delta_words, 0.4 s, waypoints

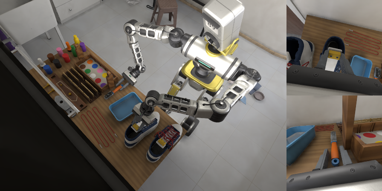R -113 1082 667, -71 23 -66, -70 -14 70, 33. L 13 898 316, -32 89 -32, -71 0 71, 35. Base. Camera 1859, 5 87 49, 100 -5 0

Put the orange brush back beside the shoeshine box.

R right 0 tipaway 0 close 1 L right 0 tipaway 0 close 34 B500500499
